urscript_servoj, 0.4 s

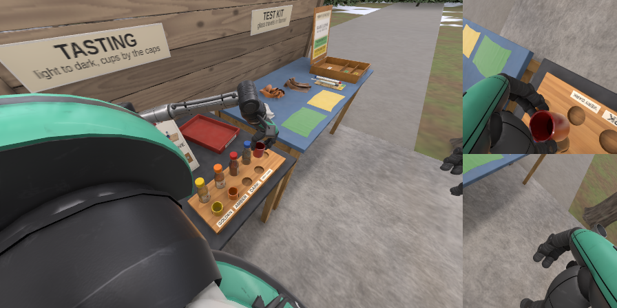R joints 81 49 -68 110 -120 82 -130, 520 -135 311, 0 0 -100, 99 14 0, 50, tips 15 14 124, 24 79 125, 6 79 126, -10 40 66, -21 39 59. L joints 32 70 -32 124 58 -76 18, 428 277 193, -10 21 -97, -92 36 17, 33, tips 15 -20 124, 24 -69 126, 6 -67 125, -11 -43 56, -22 -42 51. Torso joints 346. Base. Head 45 45. Camera 74 57 584, 47 50 -73, 70 -71 -3
servoj([1.4166, 0.8500, -1.1817, 1.9191, -2.1028, 1.4229, -2.2733]) # right
rq_move(121) # right
set_thumb([0.015, 0.014, 0.124]) # right
set_index([0.024, 0.079, 0.125]) # right
set_middle([0.006, 0.079, 0.126]) # right
set_ring([-0.010, 0.040, 0.066]) # right
set_little([-0.021, 0.039, 0.059]) # right
servoj([0.5566, 1.2194, -0.5656, 2.1579, 1.0121, -1.3251, 0.3228]) # left
rq_move(168) # left
set_thumb([0.015, -0.020, 0.124]) # left
set_index([0.024, -0.069, 0.126]) # left
set_middle([0.006, -0.067, 0.125]) # left
set_ring([-0.011, -0.043, 0.056]) # left
set_little([-0.022, -0.042, 0.051]) # left
set_torso([0.346])
set_base([0.000, 0.000, 0.0000])
set_head([0.7831, 0.7851])

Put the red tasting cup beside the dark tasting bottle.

servoj([1.4160, 0.8489, -1.1820, 1.9157, -2.1025, 1.4215, -2.2752]) # right
set_index([0.024, 0.080, 0.125]) # right
set_little([-0.022, 0.040, 0.058]) # right
servoj([0.3082, 1.3768, -0.6120, 2.2841, 0.8559, -1.0797, 0.4875]) # left
rq_move(207) # left
set_thumb([0.017, -0.043, 0.118]) # left
set_index([0.022, -0.055, 0.122]) # left
set_middle([0.006, -0.059, 0.123]) # left
set_ring([-0.011, -0.043, 0.055]) # left
set_little([-0.021, -0.041, 0.051]) # left
set_base([0.000, 0.000, -0.0001])
